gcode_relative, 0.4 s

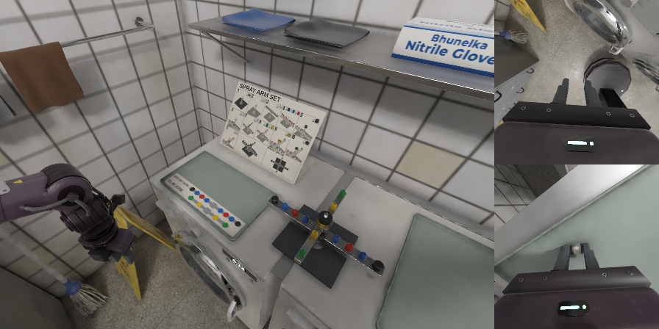R 293 -744 18, 0 0 -100, -50 87 0, 26. L 366 368 79, -1 -1 -100, -5 -100 1, 30. Base. Camera 137 8 676, 72 8 -68, 11 -99 0

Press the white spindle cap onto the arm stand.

T1 G91 G1 X0.3 Y1.3 Z4.2 A0.0 B0.0 C0.0 S0.0
